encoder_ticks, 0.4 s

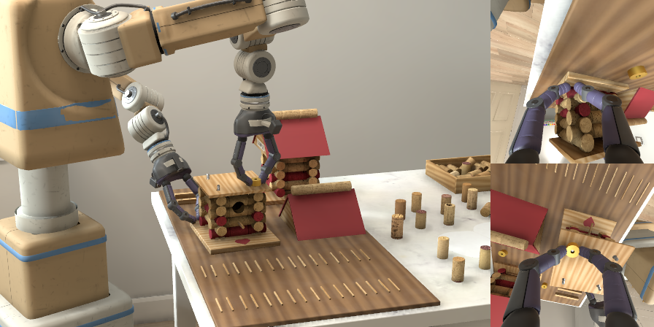R joints 107 31 -115 111 -70 6 -4, 364 -237 143, 0 0 -100, -99 13 0, 15, tips 0 -16 145, 0 16 146. L joints 62 8 -100 95 -32 -26 -18, 299 -102 36, 10 -64 -76, 99 14 1, 4, tips 0 11 146, 0 -10 146. Torso joints 495. Base. Camera -611 -1517 658, 57 77 -29, 80 -60 -1
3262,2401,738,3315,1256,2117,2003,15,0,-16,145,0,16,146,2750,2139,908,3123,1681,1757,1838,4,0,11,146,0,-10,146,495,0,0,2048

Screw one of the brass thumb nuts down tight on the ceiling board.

3247,2405,755,3310,1242,2111,2583,0,0,4,136,0,-14,131,2745,2135,904,3110,1685,1760,1832,6,0,12,148,0,-11,147,495,0,0,2048
